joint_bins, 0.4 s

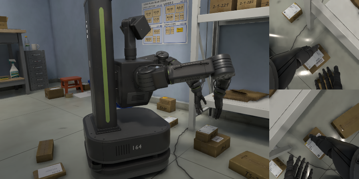R joints 104 30 -123 87 -59 47 -76, 543 -53 277, -24 80 -55, 39 -44 -81, 31, tips 58 74 73, 28 113 89, 5 121 93, -18 114 89, -39 96 78. L joints 101 17 -116 99 -102 53 23, 540 -43 277, 48 -68 -55, 10 -58 81, 31, tips 57 -74 73, 28 -113 88, 5 -122 93, -18 -115 89, -40 -97 77. Torso joints 56. Base. Camera -271 -1035 673, 30 93 -22, 95 -32 -3

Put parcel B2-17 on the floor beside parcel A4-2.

117 126 127 122 124 121 125 97 128 128 128 128 128 128 128 128 128 128 128 128 128 128 128 118 125 124 123 118 123 132 99 128 128 128 128 128 128 128 128 128 128 128 128 128 128 128 128 128 128 128
